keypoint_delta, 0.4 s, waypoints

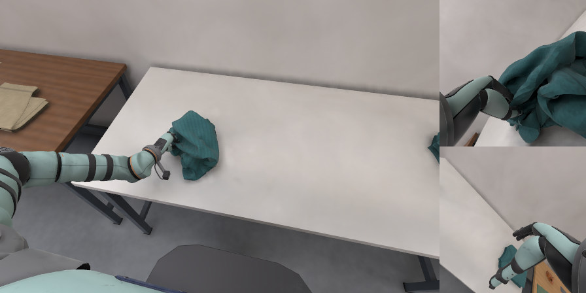R 522 100 120, 0 100 0, 21 0 98, 81, tips 13 -10 103, 18 89 104, 3 90 105. L -167 627 480, 24 82 53, -33 58 -75, 1, tips 12 -28 105, 18 -42 105, 2 -42 106. Base. Head 12 52. Camera 1485, 0 80 59, 100 1 0

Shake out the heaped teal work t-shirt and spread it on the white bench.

R500500500 L501492500501497503498502496t504466484i497521489m502513493
